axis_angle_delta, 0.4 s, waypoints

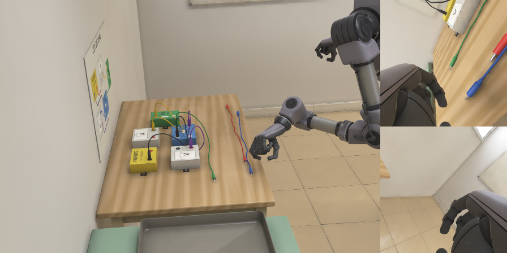R 466 -344 208, 21 -9 -97, 96 -15 22, 10, tips 16 28 109, 22 64 110, 5 43 74, -11 40 66, -27 37 60. L 241 390 58, -33 43 -84, -60 -78 -17, 10, tips 15 -29 109, 22 -64 110, 5 -44 74, -11 -40 66, -27 -38 60. Base. Camera -703 1594 918, 67 -61 -42, -69 -72 -6

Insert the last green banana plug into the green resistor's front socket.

right position: 0.2 0.2 0.0; rotation: 0.78 -0.61 -0.14 0.1; gripper: 1.0; thumb: 0.0 -0.1 0.0; index: 0.0 0.0 0.0; middle: 0.0 0.0 0.0; ring: 0.0 0.0 0.0; little: 0.0 0.0 0.0
left position: 0.2 0.3 0.1; rotation: 0.01 -0.54 0.84 0.2; gripper: 1.1; thumb: 0.0 0.1 0.0; index: 0.0 0.0 0.0; middle: 0.0 0.0 0.0; ring: 0.0 0.0 -0.1; little: 0.0 0.0 0.0
base: 6.4 7.1 -0.2
